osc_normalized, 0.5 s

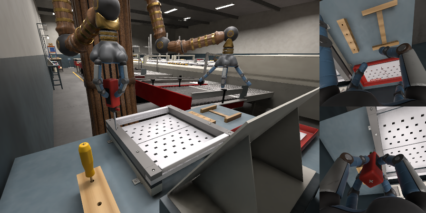R 494 -174 282, -4 -5 -100, 85 52 -6, 35, tips 0 -26 178, 26 5 177, -5 28 178, -29 -3 179. L 518 518 238, 0 0 -100, -50 86 0, 54, tips 0 37 178, 143 0 160, 0 -36 179, -140 0 163. Base. Camera 1067 -336 420, -78 53 -33, 56 83 0

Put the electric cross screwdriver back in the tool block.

[0.641, -0.227, -0.003, 0.003, -0.006, 0.503, 0.80, 0.000, 0.000, 0.000, 0.003, 0.013, 0.001, -0.010, 0.001, -0.005, 0.002, -0.017, 0.005, -0.001, 0.003, -0.001, 0.000, 0.000, 0.000, 0.45, 0.000, 0.000, 0.000, 0.000, 0.000, 0.000, 0.000, 0.000, 0.000, 0.000, 0.000, 0.000, 0.000, 0.000, 0.000]
